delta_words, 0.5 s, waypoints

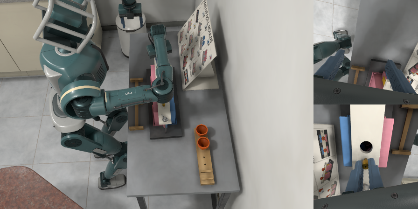R -45 1202 1034, 0 100 0, -95 0 -32, 12. L -183 1136 1238, 0 100 0, 100 0 1, 80. Base. Camera 1378, -4 84 55, 100 5 0

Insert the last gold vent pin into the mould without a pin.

R down 13 close 12 L tipaway 0 B500500500
